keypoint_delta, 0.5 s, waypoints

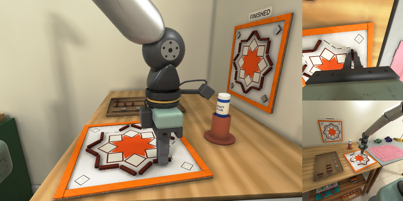R 23 225 322, 0 100 0, 18 0 -98, 7. Base. Camera 1024, 0 29 96, 100 1 0

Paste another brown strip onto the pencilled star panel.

R500501500498499510502499490 B500500500
